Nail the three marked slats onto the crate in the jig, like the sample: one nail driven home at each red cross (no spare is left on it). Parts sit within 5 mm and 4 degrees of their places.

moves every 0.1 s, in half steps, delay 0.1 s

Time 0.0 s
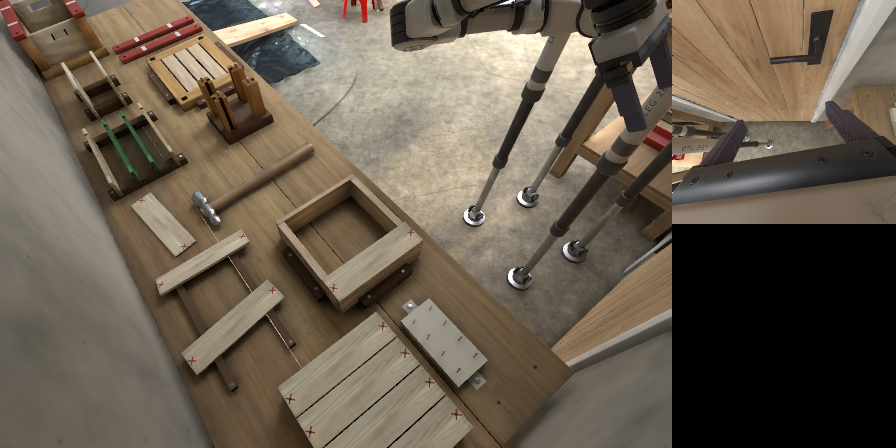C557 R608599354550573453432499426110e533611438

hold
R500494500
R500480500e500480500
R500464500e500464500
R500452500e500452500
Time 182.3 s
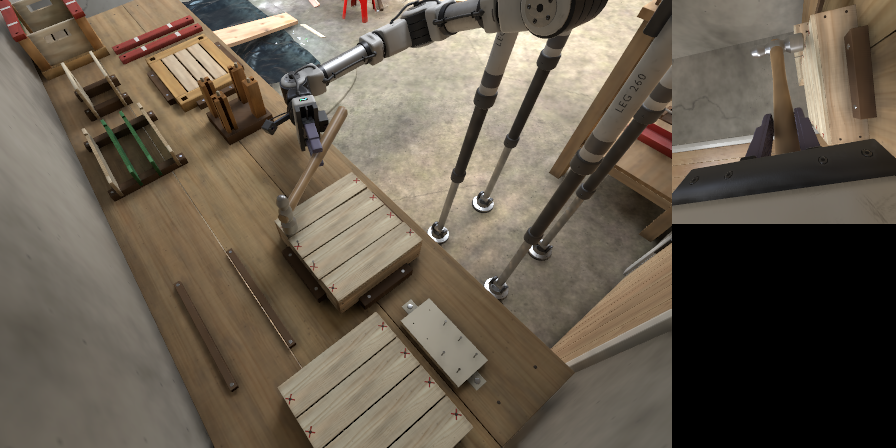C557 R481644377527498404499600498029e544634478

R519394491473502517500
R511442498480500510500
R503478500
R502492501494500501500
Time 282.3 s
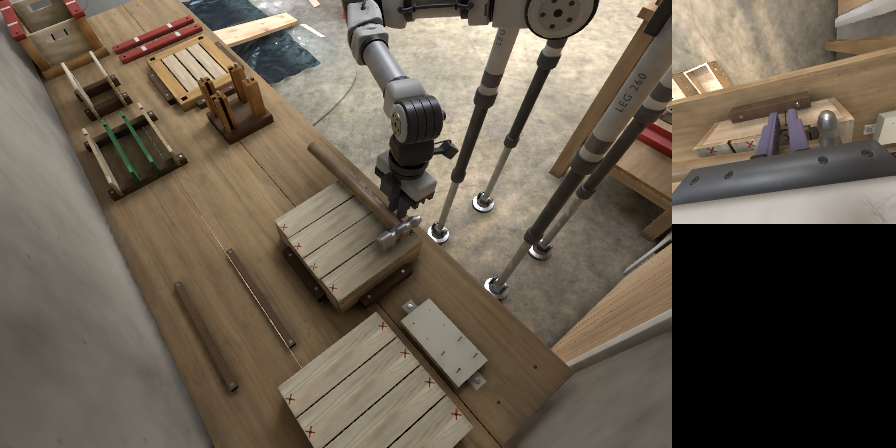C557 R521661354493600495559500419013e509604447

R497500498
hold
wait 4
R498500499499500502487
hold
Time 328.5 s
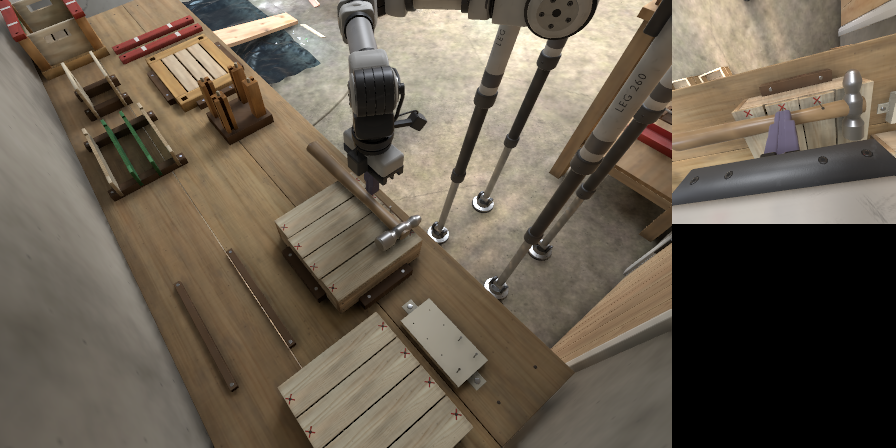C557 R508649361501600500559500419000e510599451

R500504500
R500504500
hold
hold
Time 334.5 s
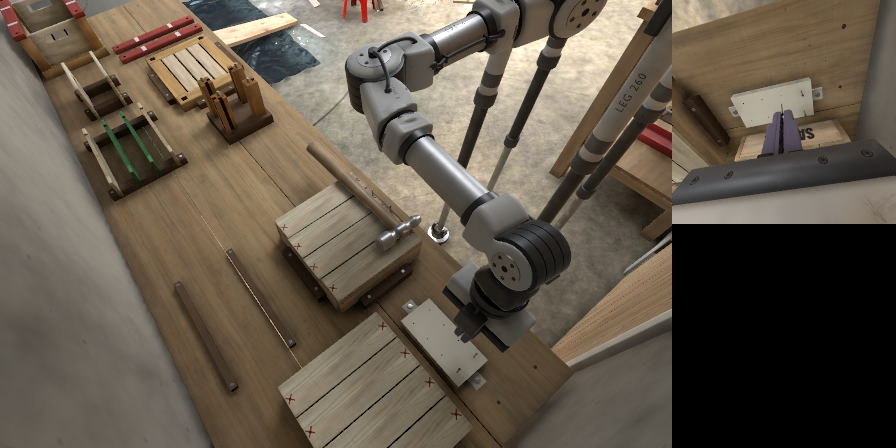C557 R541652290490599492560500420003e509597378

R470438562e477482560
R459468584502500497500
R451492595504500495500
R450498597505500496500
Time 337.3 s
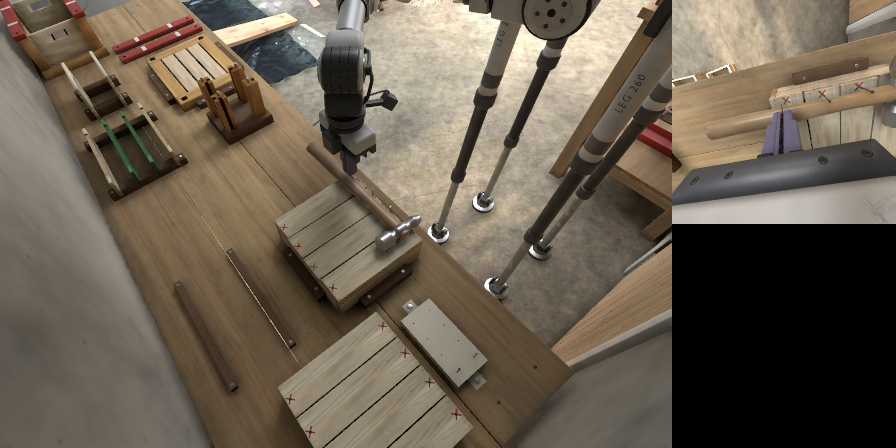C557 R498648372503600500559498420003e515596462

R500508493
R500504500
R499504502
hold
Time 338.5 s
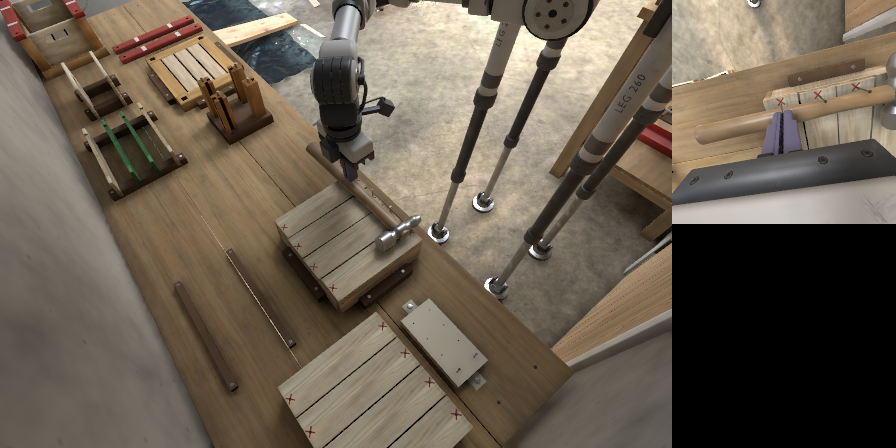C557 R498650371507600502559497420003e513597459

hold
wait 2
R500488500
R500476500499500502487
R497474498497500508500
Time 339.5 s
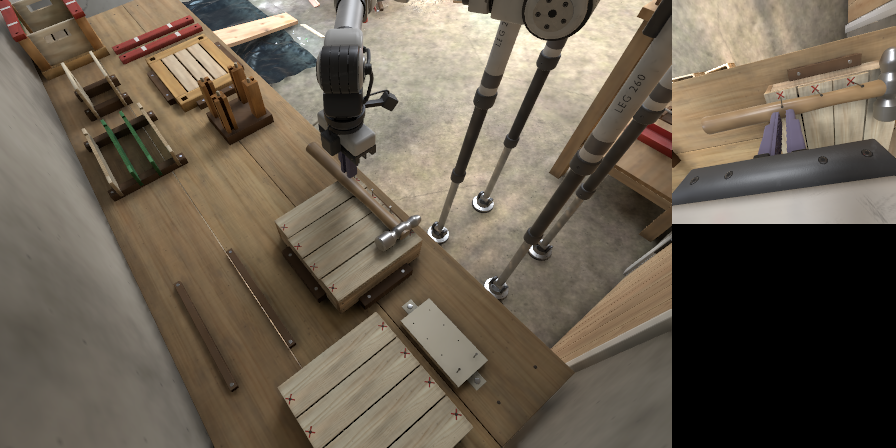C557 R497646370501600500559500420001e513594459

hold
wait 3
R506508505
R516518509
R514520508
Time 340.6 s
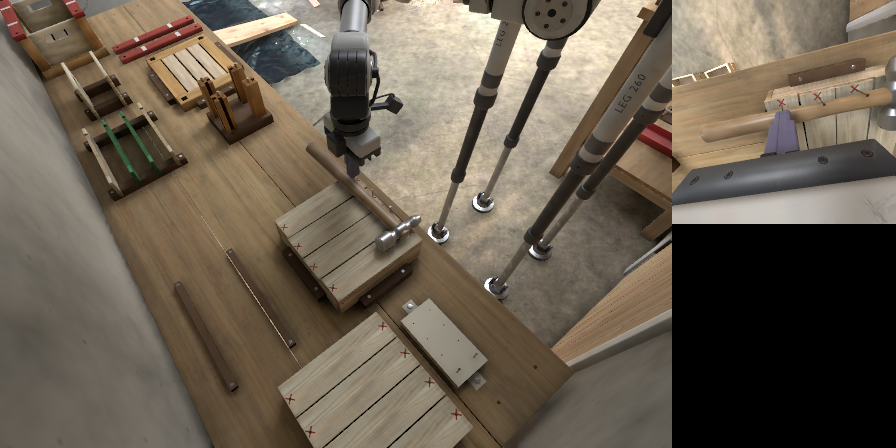C557 R499649371500600500559500420000e515596461

R505506506
hold
R502508501
hold
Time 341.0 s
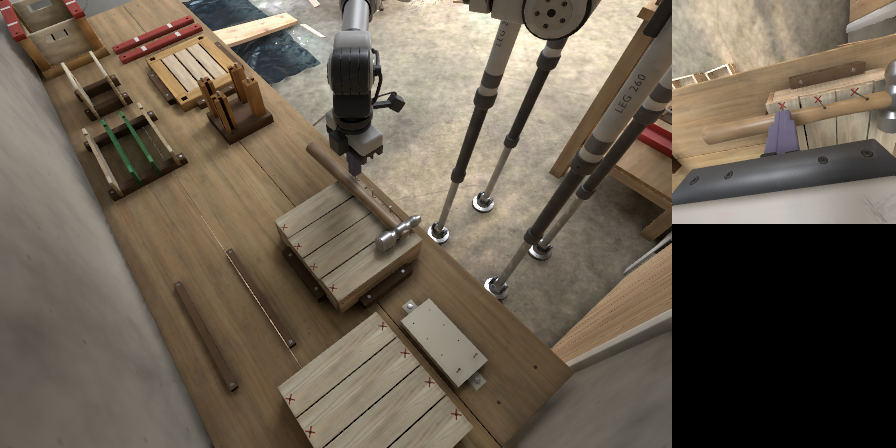C557 R500649372500600500559500420000e515596462

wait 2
R499514502
R499518502501500498500
R500524503
R502530501502500497500
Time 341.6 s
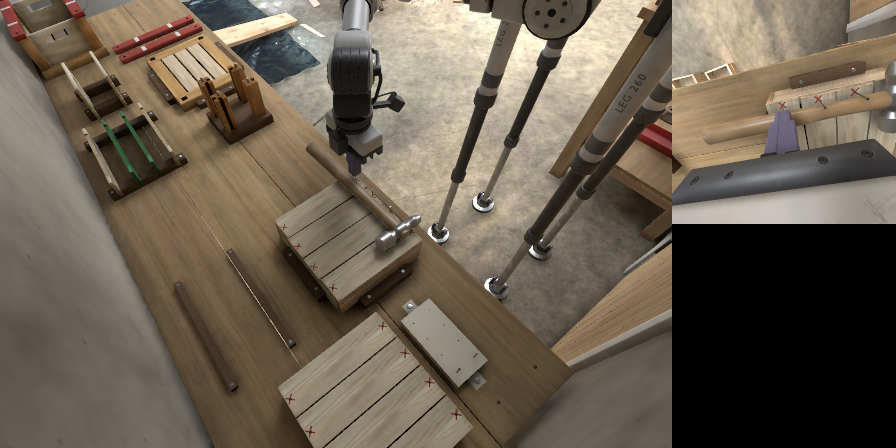C557 R500649372500600500559500420000e515596462

R502532501
R500534500
hold
hold
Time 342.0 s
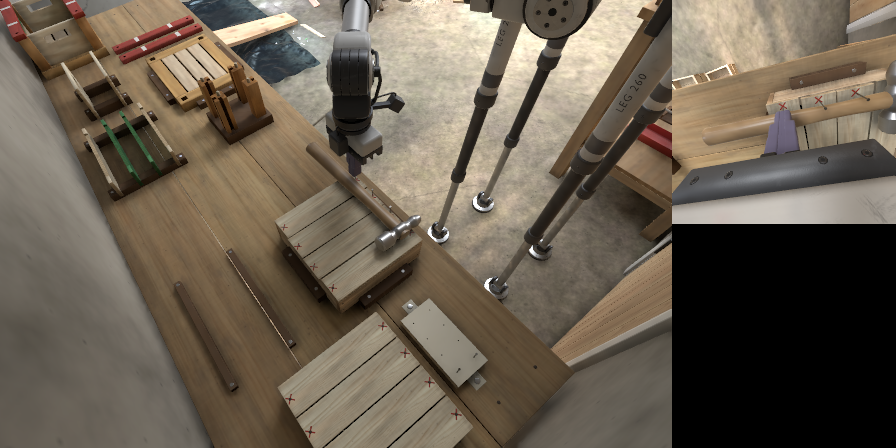C557 R500649372501600500559500420000e515596462

R500532503
hold
hold
hold
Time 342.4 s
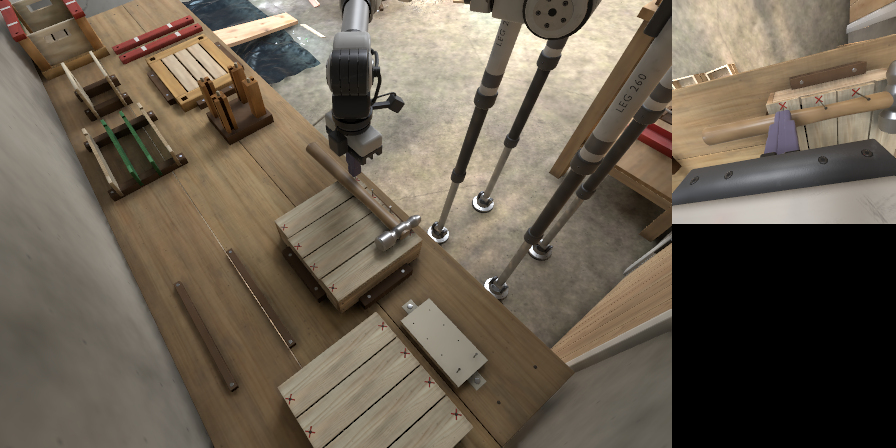C557 R500649372500600500559500419000e515596462

R502534501
R502534501502500497500
hold
hold
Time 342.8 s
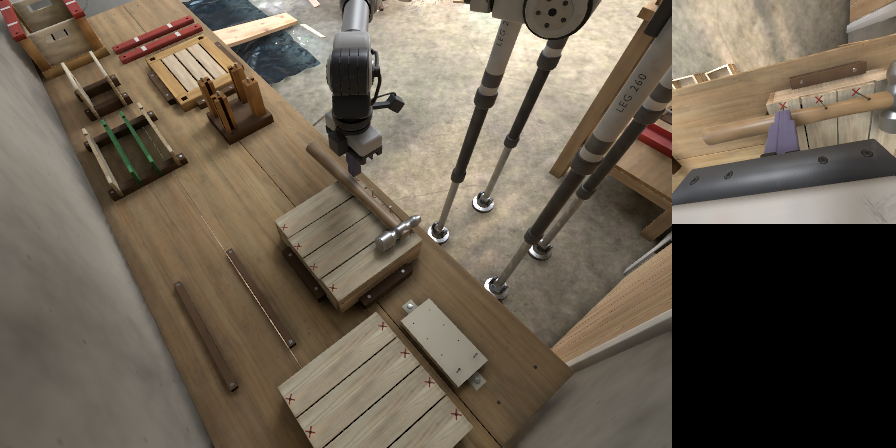C557 R500649372500600500559500419000e515596462

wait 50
R502534501
hold
R503536500
R502538501
hold
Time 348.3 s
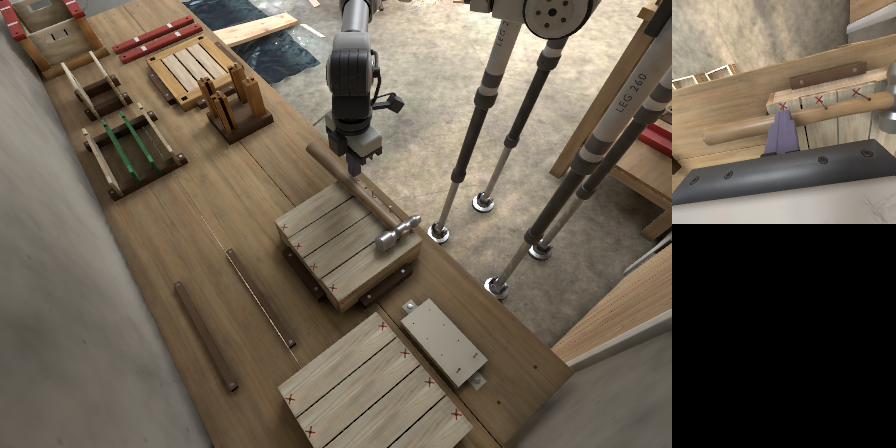C557 R500649372501600500559500419000e515596462

hold
hold
hold
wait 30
R502526501
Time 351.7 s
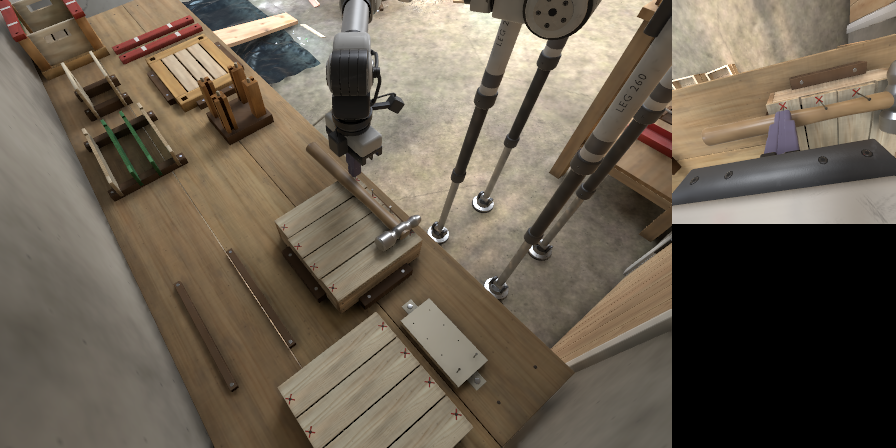C557 R500649372501600500559500419000e515596462

R502516501501500498500
R500510500500500500500e501510498
R500504500
hold
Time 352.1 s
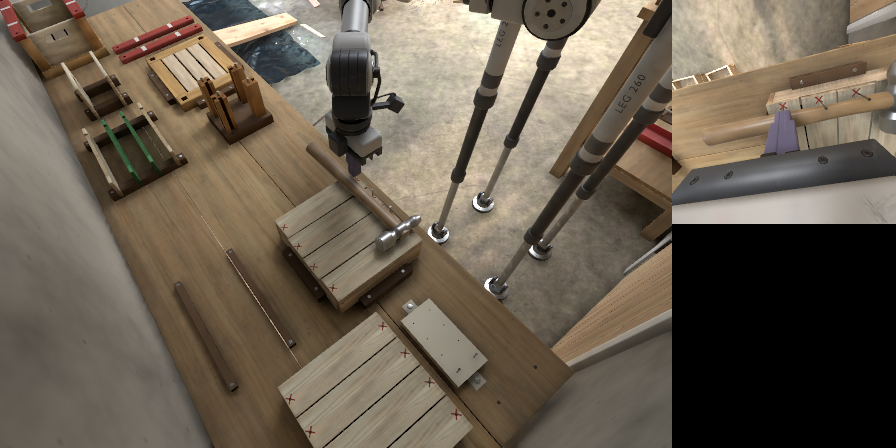C557 R500649372501600500559500419000e515596462

R500504500
hold
hold
hold
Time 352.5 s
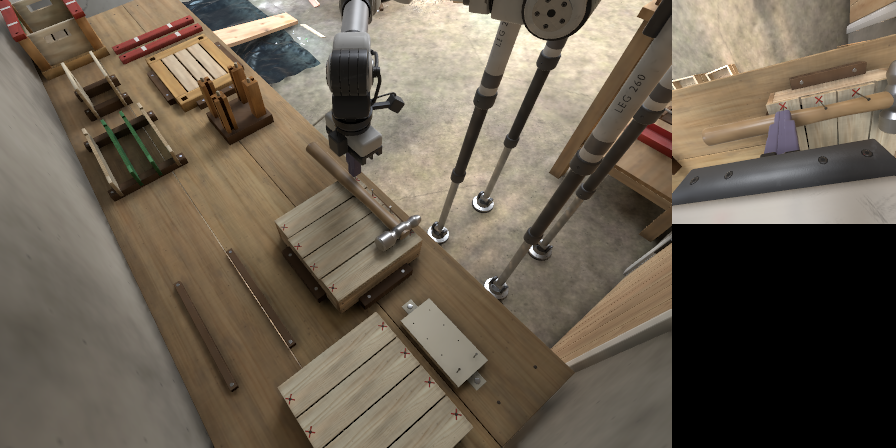C557 R500649372501600500559500419000e515596462

R500496500
R498490499
R492484494
R488482489
R490488490
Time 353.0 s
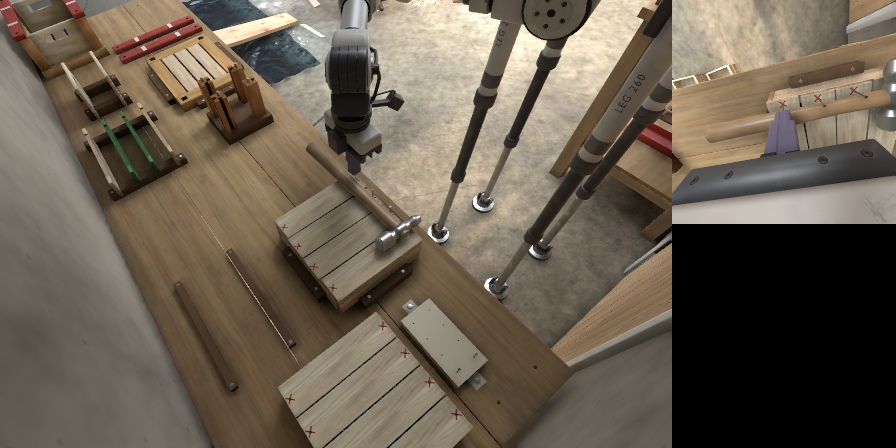C557 R499647372501600500559500419000e515595462

hold
hold
hold
hold
hold
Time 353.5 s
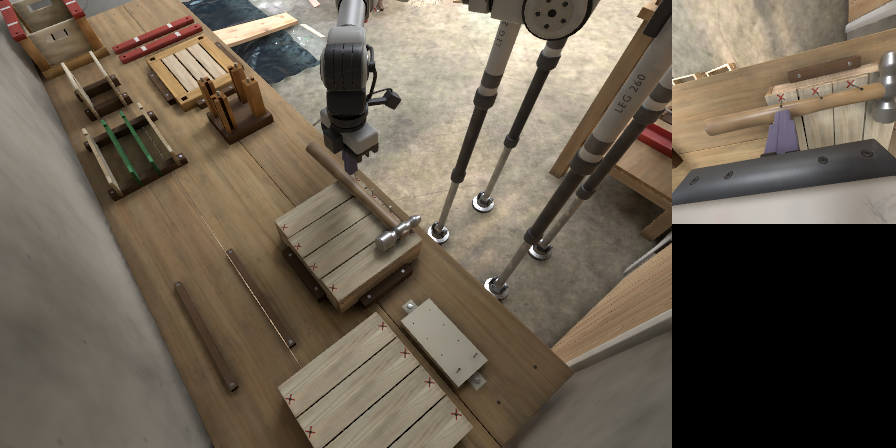C557 R498646371501600500559500419000e514594460

hold
R499492504499510494540
R497484508498522486540
R495482511497530480540
R495484511496532478540
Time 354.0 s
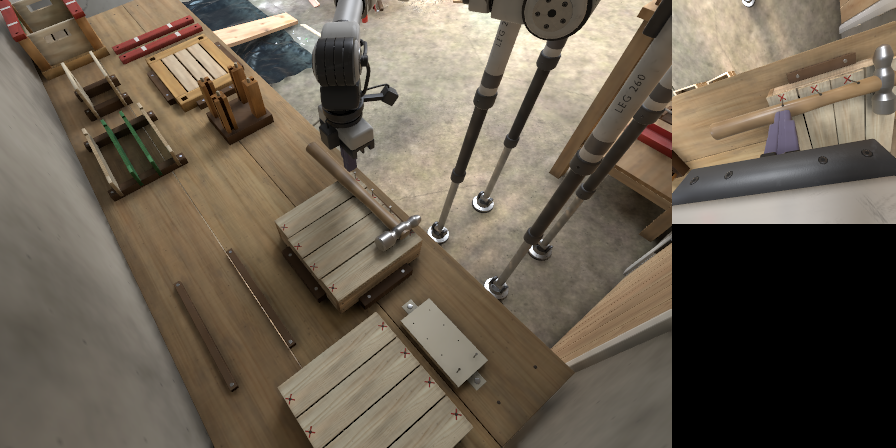C557 R498643372507600499551496414000e514594461

R496488509496532478540
R496492509496532478535
R496496509496532478500
R493498510496532478500
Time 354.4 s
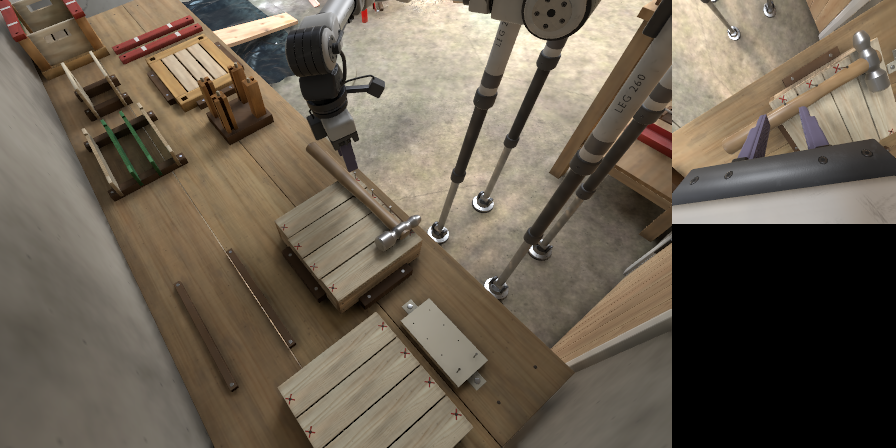C557 R497641374522597493529487405048e515596462

R493500510496532478500
R494500508496532478500
R494498508496532478500
R494498508496534478500
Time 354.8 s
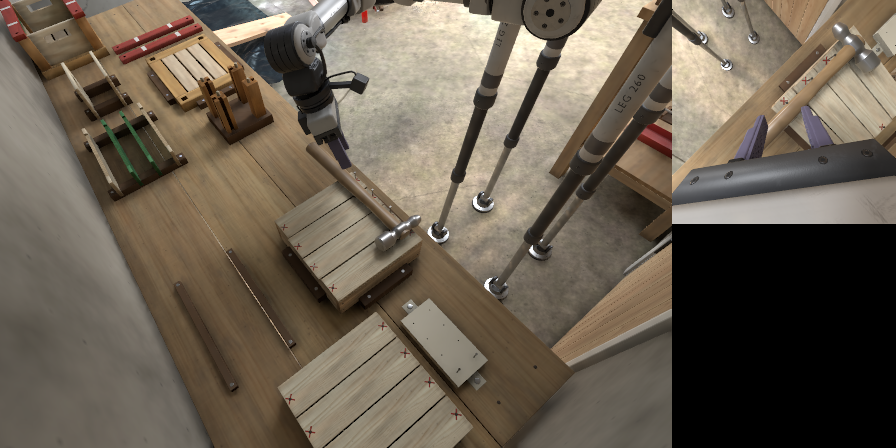C557 R496641376535593484504482402048e517599465

R494498508496534478500
R493498507496532478500
R491496509496532478500
R493498507496532478500
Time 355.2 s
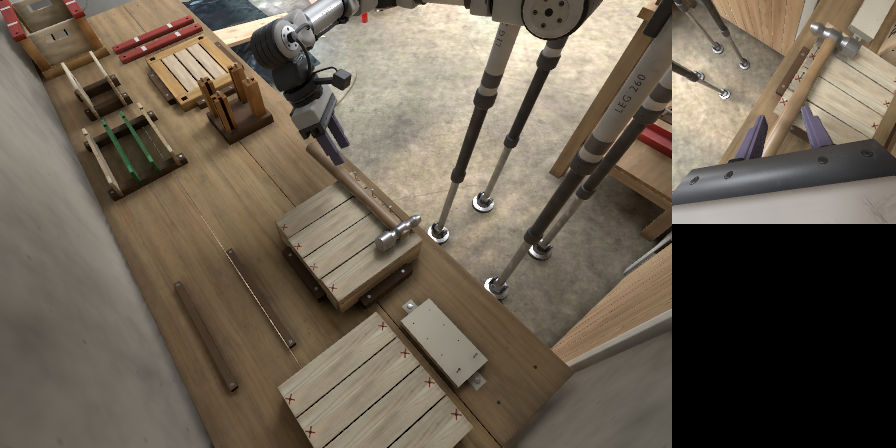C557 R494640377544586473478481404048e519603467

R493498507496532478500
R491498509496532478500
R491496509496532478500
R490498507496532478500
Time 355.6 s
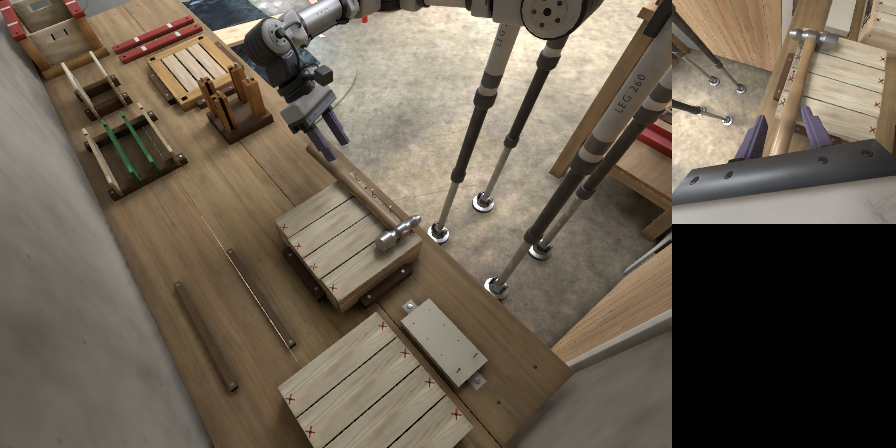C557 R492640379549577460454485413048e522606470

R490498507496534478500
R490500507496534478500
R490502507496532478500
R488502506496530478500
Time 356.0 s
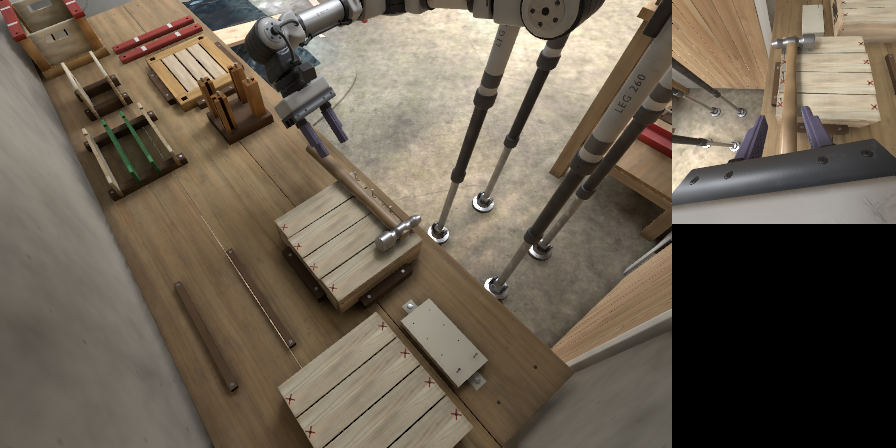C557 R490639380550568447433492426048e526610473

R491504506497528480500
R492504504498522486500
R496504502499512492500
hold
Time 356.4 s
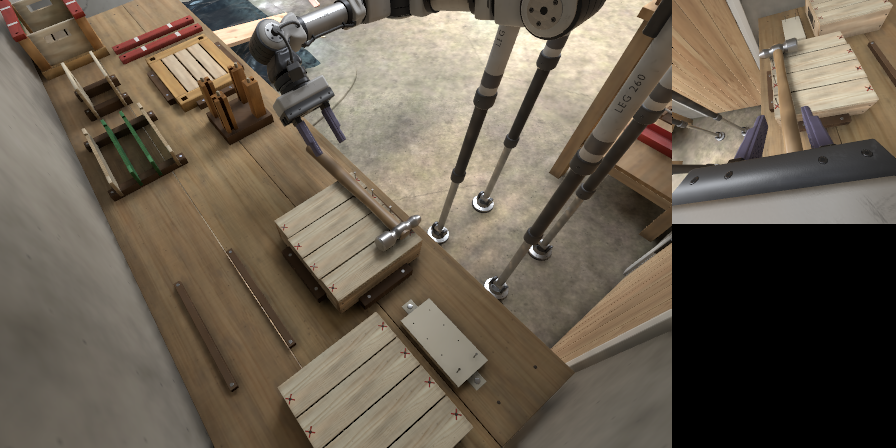C557 R488640381548561437420500439048e530614476

R500500500
hold
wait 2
R505530489
R512556479
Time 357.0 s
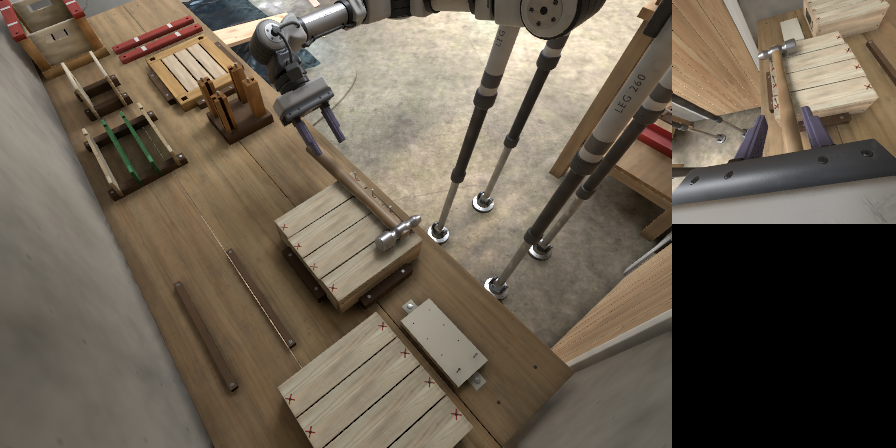C557 R488640381548561437420500440048e530614476

R516564474
R512554479502498501500
R511542485
R508532489
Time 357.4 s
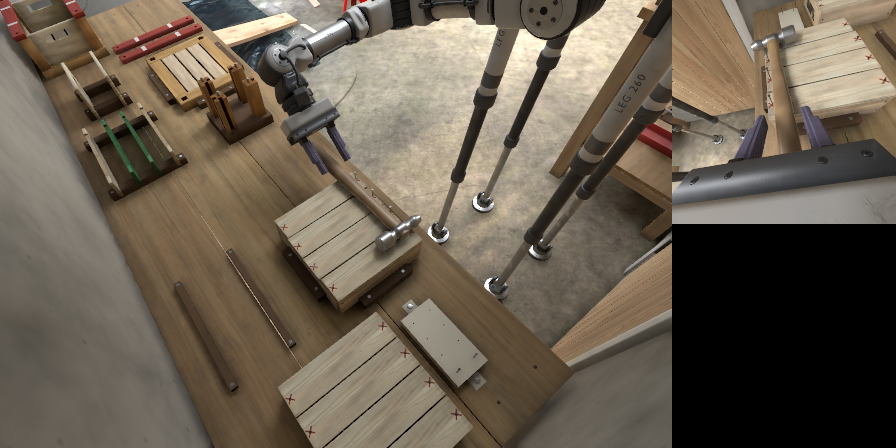C557 R491651377548561437420500439048e531620474

R505518494
R502508497
hold
R500500500500500500460
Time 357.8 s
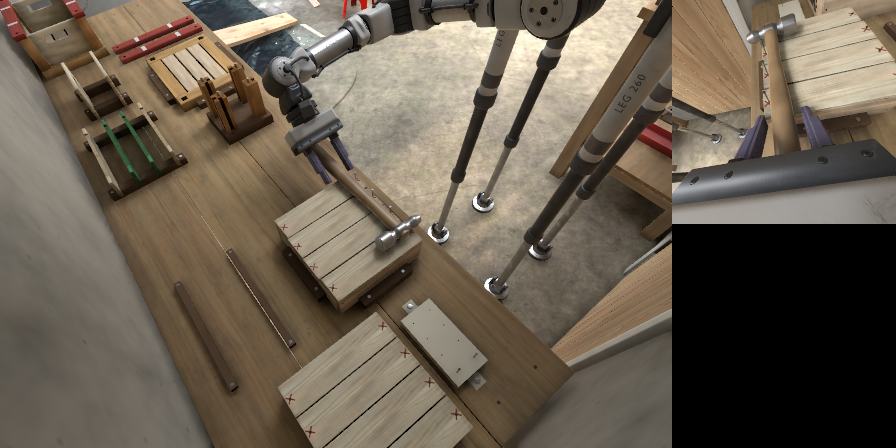C557 R492655376548561437421500439048e532622474

R500500500500500500460
R500500500498500499460
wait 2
R500500500500500500467
hold
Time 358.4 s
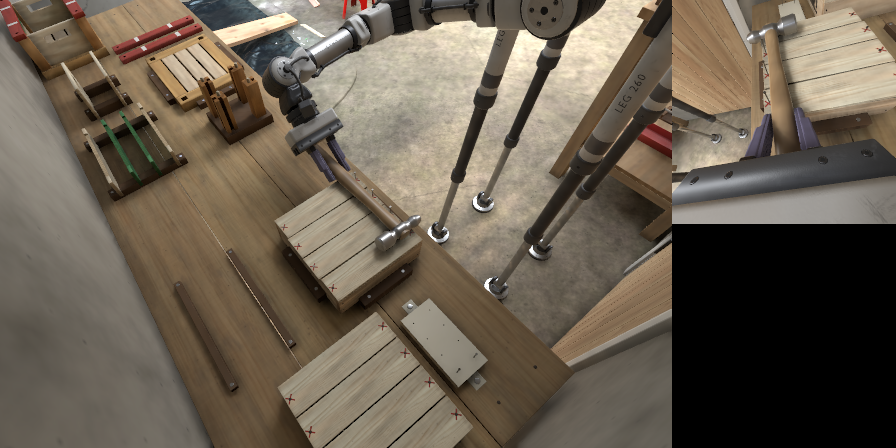C557 R492655376548561437421500439030e532622474

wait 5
Re498486503
Re493464510
Re489448512
Re486444509
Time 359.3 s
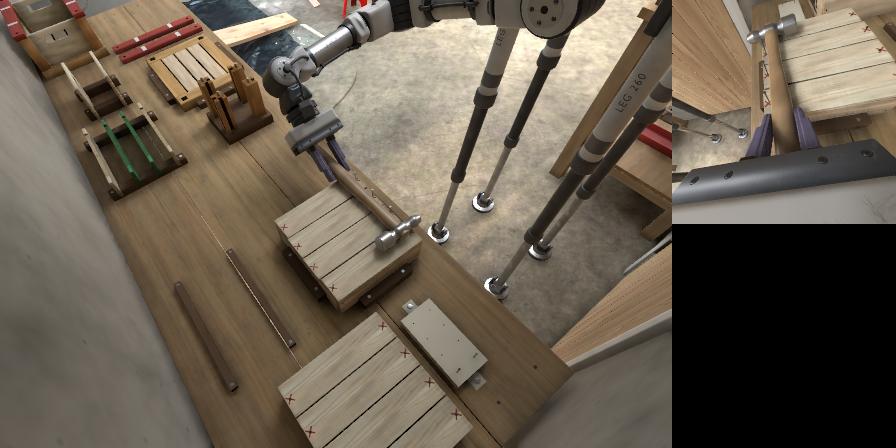C557 R492655376548561437421500439030e531619474

Re485442507
R498490499
R494472495
R490444493
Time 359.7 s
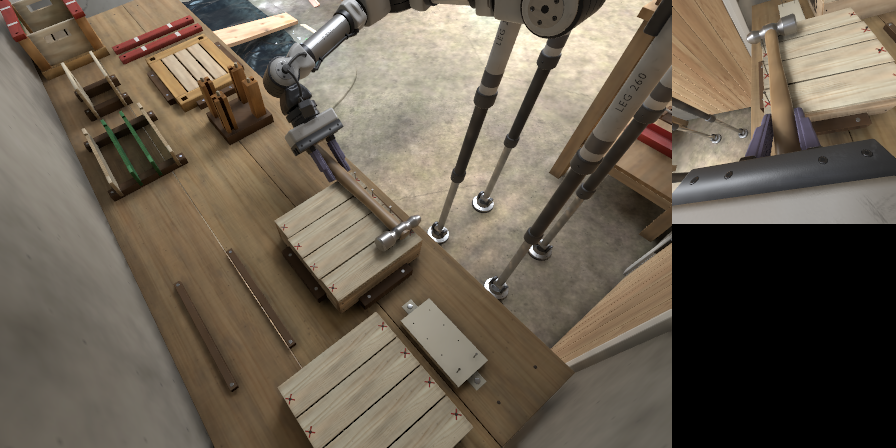C557 R492655376548562438421500439030e528609476

R490416493
R499406502495504489500
R507414515498508479500
R516436526501510468500
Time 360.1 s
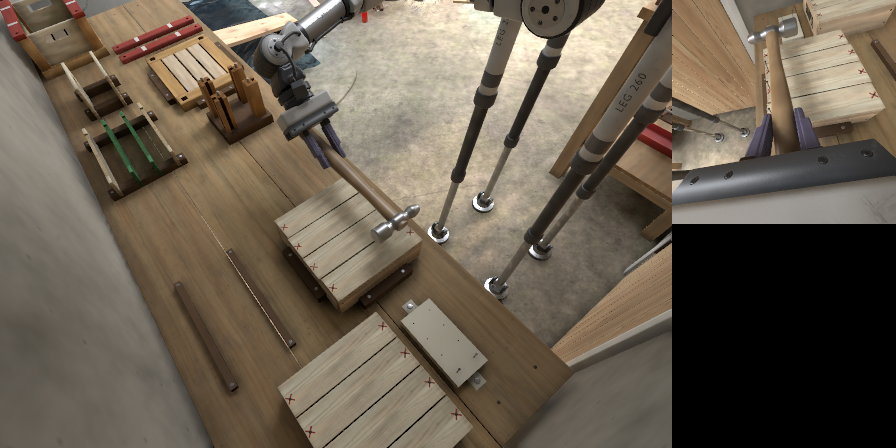C557 R490641375548562438420502440030e527601476

R519464531501512464500
R521482535500514463500
R521490535500514463500
R521488535501514461500
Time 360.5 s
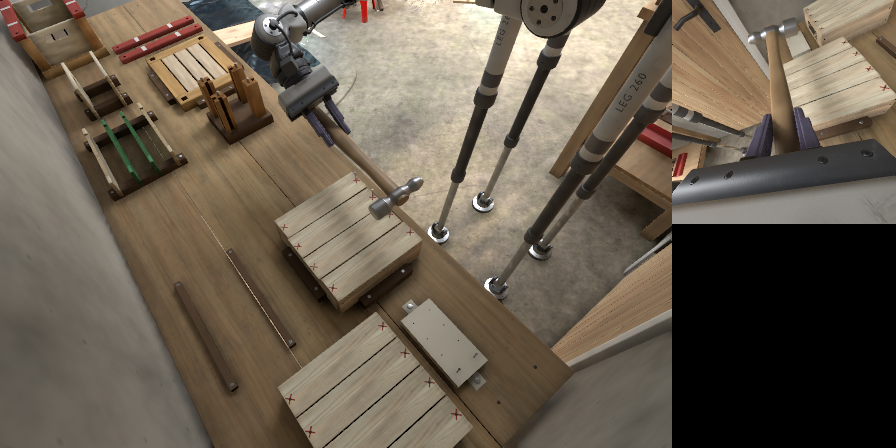C557 R494633381555553435418521447030e530599480

R521488535502514462500e525506520
R520488537502514462500e528506523
R523488536500512463500e528504523
R521488535500512463500
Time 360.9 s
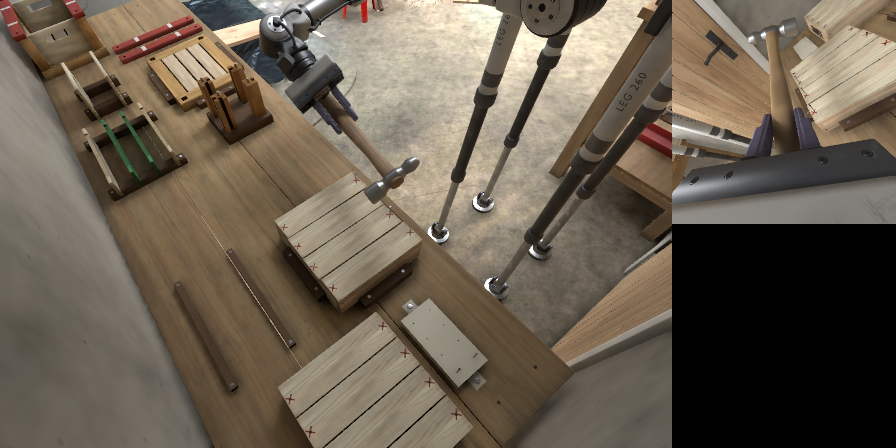C557 R498630388560540431421544457030e535600484

R521488535500514463500
R520488537501514464500
R520488537500512463500
R519486536498512462500
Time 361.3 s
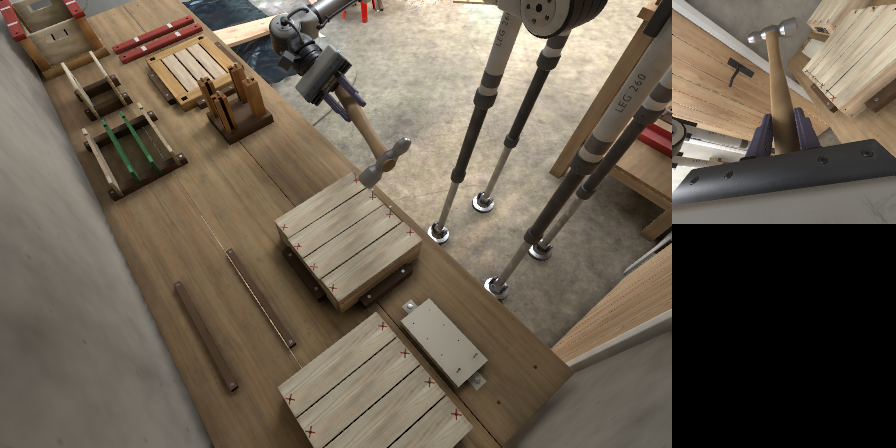C557 R502629396561527426431564466030e542600489

R520488534498512462500
R520488534500512463500
R519488536499512464500
R519488536499514464500
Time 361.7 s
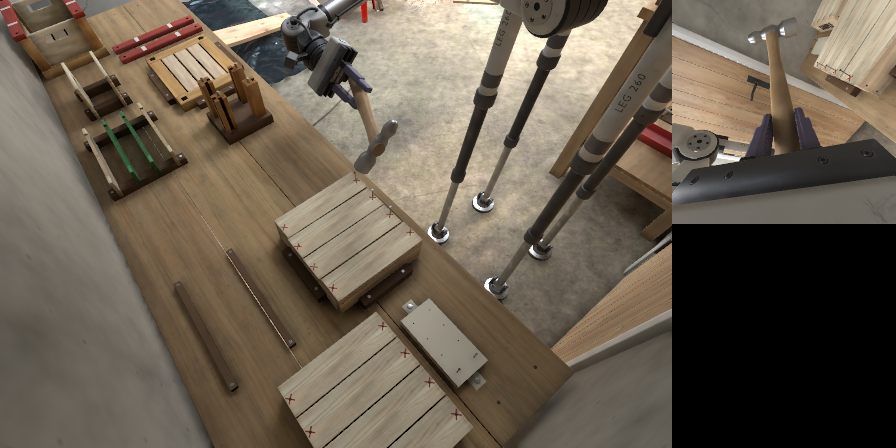C557 R506627403560513421448581474030e549601493

R519488536499514464500e542492520
R517488534500512466500e540484519
R516488536500512466500e542490518
R516490536499512464500e544494517
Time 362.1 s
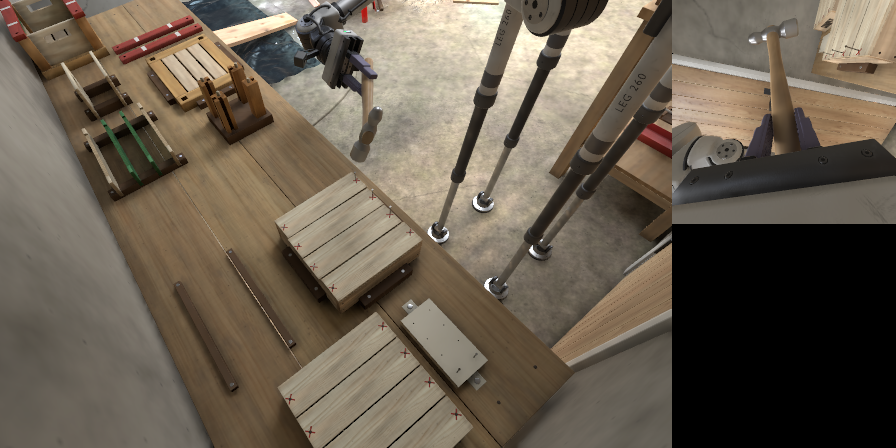C557 R510625410553501415467592481030e558598498

R517490534499512464500e549490518
R517490532499510467500e539488514
R513492527500508473500e536492511
R509492519497506483500e529496508
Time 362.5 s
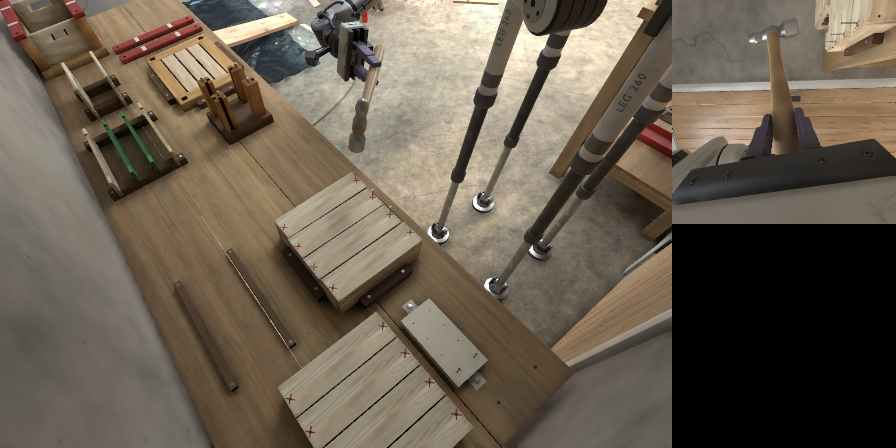C557 R513623417544492411490598486030e566595501

Re516504504
hold
R500498500
R500498500494500501500
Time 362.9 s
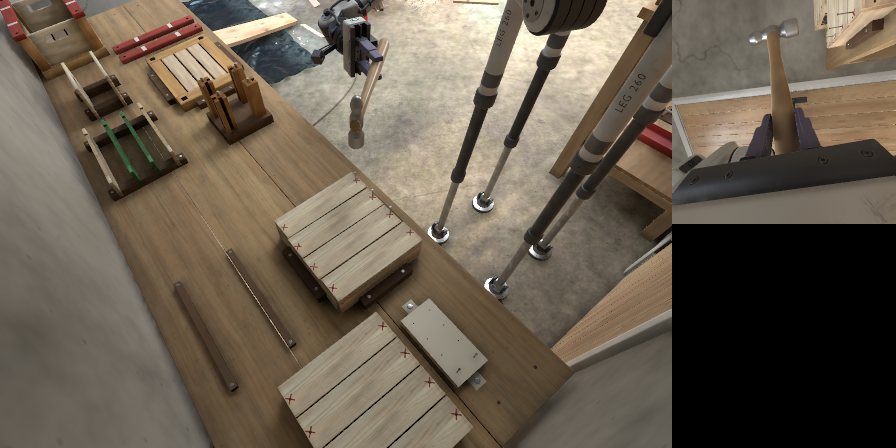C557 R514623420541490409497599487030e569594502

hold
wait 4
R502496501
hold
hold
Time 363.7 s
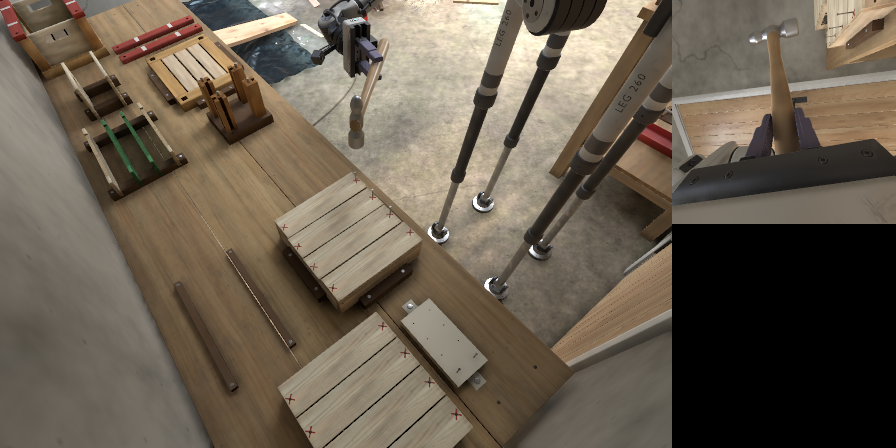C557 R514623420541489409497599487030e569594502

hold
R501464498480500503500e500500500
R500456497473500503500
R491560486511500495500
R481668479552500486500e449494485
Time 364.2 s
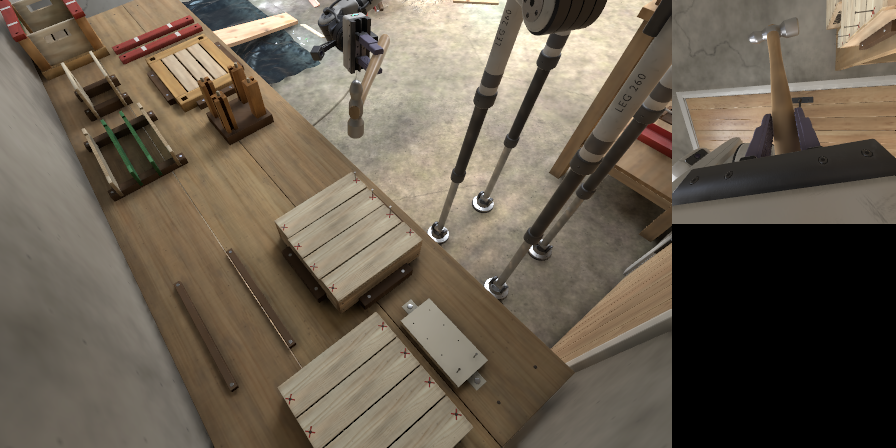C557 R514617419541482410496598479030e569594502

R488604486534500490500e467486491
R502462497485500504500e512502504
R509412504471502509500e530504509
R508426506470500508500e523510506
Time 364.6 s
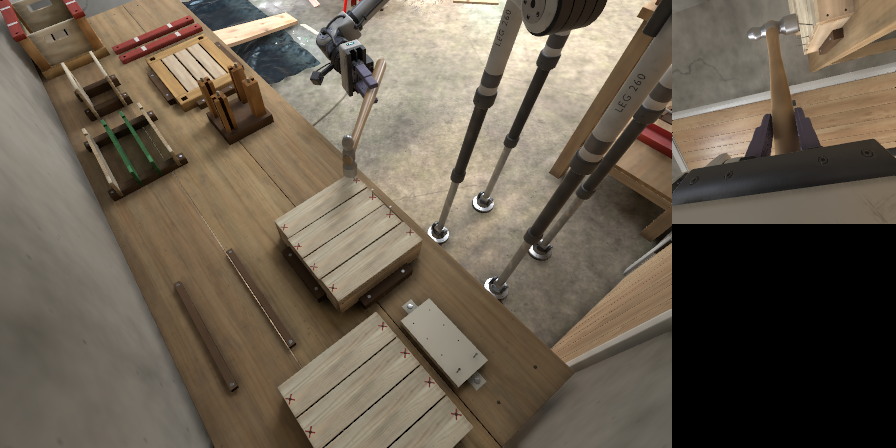C557 R512633417540496408501600496030e564593500

R502466504480498503500e510514503
Re506510502
Re504508501
Re506510502
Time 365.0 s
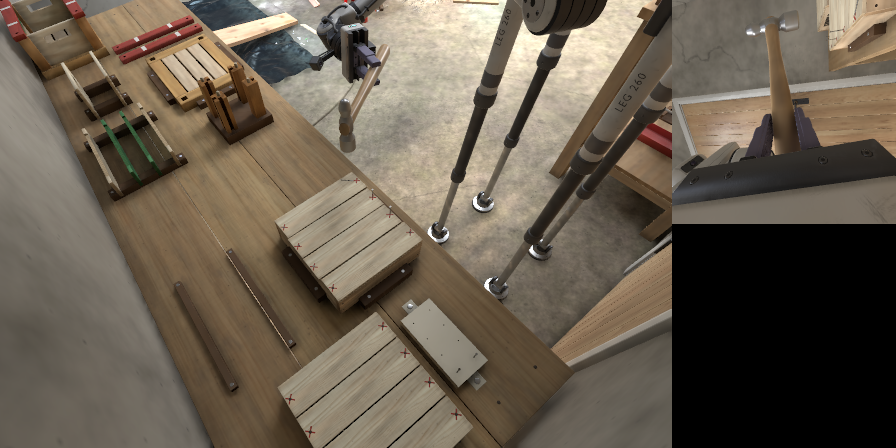C557 R513624417540487409498599485030e566594501

Re506510502
Re506510502
Re506510502
Re506510502
Re506510502
Re506510502
R501496498e504512501
R497498493e498514499
R493498485e492514497
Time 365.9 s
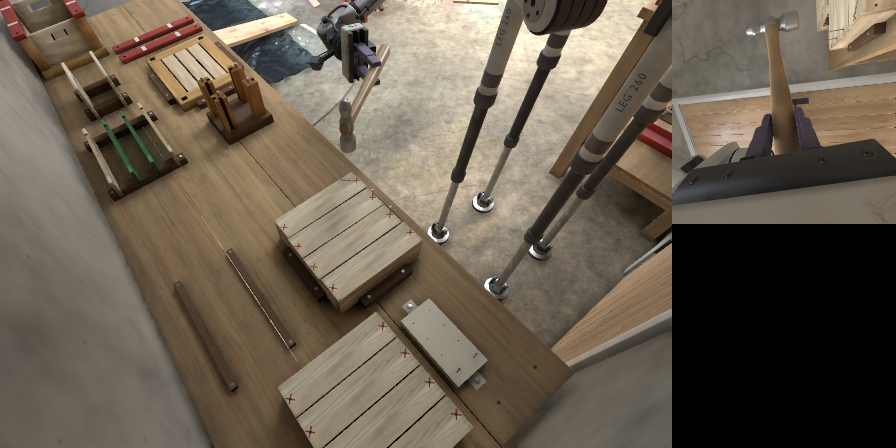C557 R513624417540487409498599485030e567594501

R487500473495498504500e480512493
R482500463e467512488
R475502452495496504500e456520483
R471504445495496504500e451522479
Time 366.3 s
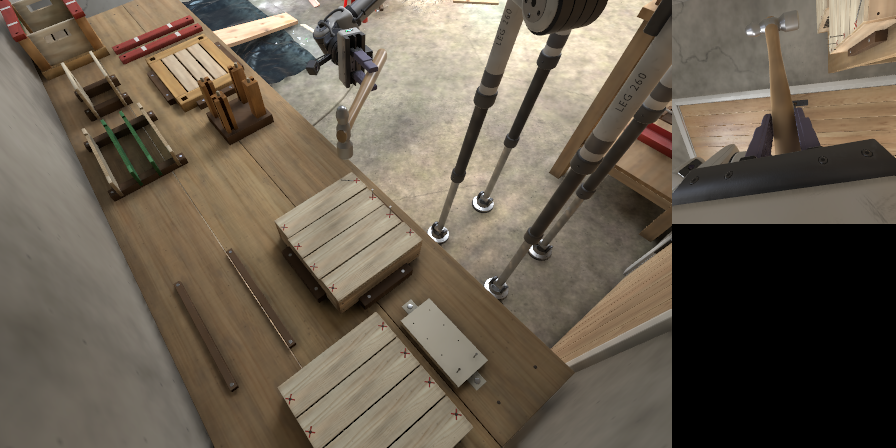C557 R510624412541487410498599485030e563595500

R468504435495494504500e443524474
R466506431495494504500e441524470
R462504426495494504500e435526463
R462504426495494504500e438526460
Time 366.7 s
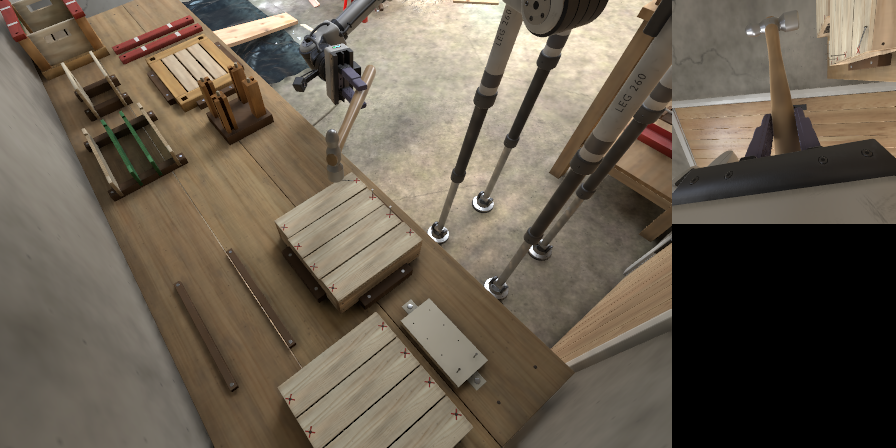C557 R504626400545488412497599485030e551598495

R462506426495494504500e438526456
R463506429495494504500e439520454
R466506434e444518455
R470502439496496502500e453520456
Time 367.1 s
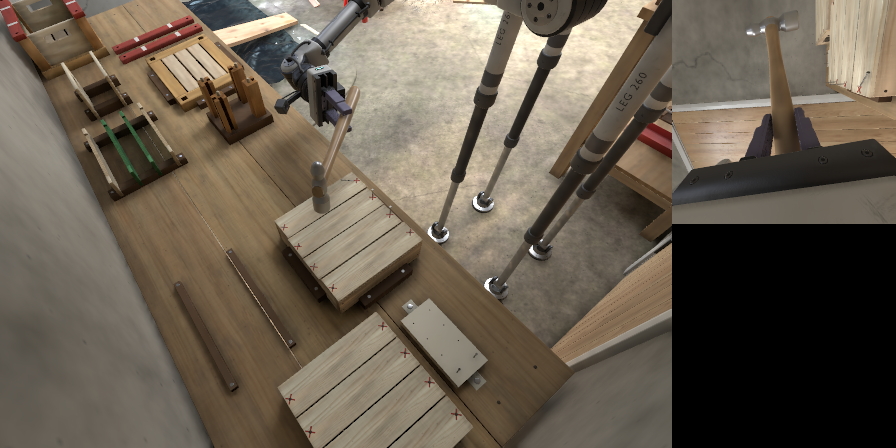C557 R496627385549489413495599485030e537602485

R473500449496496502500e460518459
R477502456495496504500e467514464
R483502468e477514474
R490498480494498501500e487512483
